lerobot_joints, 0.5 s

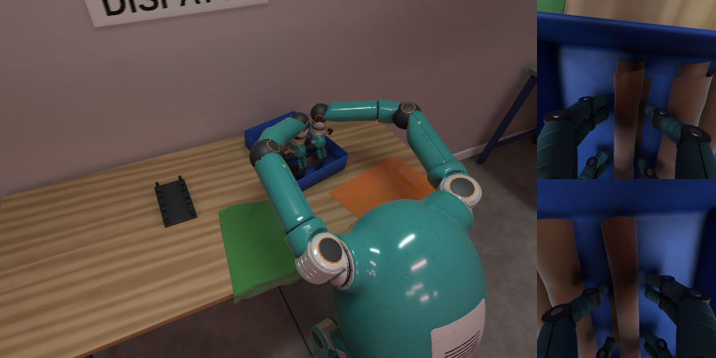R joints 120 44 -95 74 105 -77 -137, 599 -94 30, 3 0 -100, -99 -16 -3, 49, tips 0 -34 145, 12 33 146, -12 33 146. L joints 128 32 -104 68 -65 72 66, 582 7 31, 3 0 -100, 98 17 3, 48, tips 0 33 145, 12 -32 146, -12 -32 146. Torso joints 409. Base. Camera -237 540 977, 62 -31 -72, -44 -90 1
{"right_j1.pos": 119.8, "right_j2.pos": 44.5, "right_j3.pos": -94.5, "right_j4.pos": 73.7, "right_j5.pos": 104.9, "right_j6.pos": -77.1, "right_j7.pos": -137.2, "right_grip.pos": 39, "right_thumb_x.pos": 0.0, "right_thumb_y.pos": -33.6, "right_thumb_z.pos": 145.4, "right_index_x.pos": 11.5, "right_index_y.pos": 32.7, "right_index_z.pos": 146.3, "right_middle_x.pos": -11.5, "right_middle_y.pos": 32.7, "right_middle_z.pos": 146.1, "left_j1.pos": 127.6, "left_j2.pos": 32.3, "left_j3.pos": -104.2, "left_j4.pos": 68.4, "left_j5.pos": -65.3, "left_j6.pos": 72.1, "left_j7.pos": 66.3, "left_grip.pos": 38, "left_thumb_x.pos": 0.0, "left_thumb_y.pos": 33.1, "left_thumb_z.pos": 145.4, "left_index_x.pos": 11.5, "left_index_y.pos": -32.1, "left_index_z.pos": 146.4, "left_middle_x.pos": -11.5, "left_middle_y.pos": -32.1, "left_middle_z.pos": 146.4, "t1.pos": 409.2, "forward.pos": 0.0, "left.pos": 0.0, "turn_left.pos": 0.0}

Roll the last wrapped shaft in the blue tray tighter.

{"right_j1.pos": 121.6, "right_j2.pos": 49.1, "right_j3.pos": -94.7, "right_j4.pos": 83.5, "right_j5.pos": 98.6, "right_j6.pos": -71.8, "right_j7.pos": -131.6, "right_grip.pos": 39, "right_thumb_x.pos": 0.0, "right_thumb_y.pos": -34.1, "right_thumb_z.pos": 145.2, "right_index_x.pos": 11.5, "right_index_y.pos": 32.8, "right_index_z.pos": 146.3, "right_middle_x.pos": -11.5, "right_middle_y.pos": 32.7, "right_middle_z.pos": 146.1, "left_j1.pos": 131.9, "left_j2.pos": 34.2, "left_j3.pos": -106.7, "left_j4.pos": 76.5, "left_j5.pos": -70.9, "left_j6.pos": 67.8, "left_j7.pos": 75.5, "left_grip.pos": 38, "left_thumb_x.pos": 0.0, "left_thumb_y.pos": 32.9, "left_thumb_z.pos": 145.3, "left_index_x.pos": 11.5, "left_index_y.pos": -32.4, "left_index_z.pos": 146.5, "left_middle_x.pos": -11.5, "left_middle_y.pos": -32.2, "left_middle_z.pos": 146.4, "t1.pos": 409.2, "forward.pos": -0.2, "left.pos": 0.2, "turn_left.pos": 0.0}
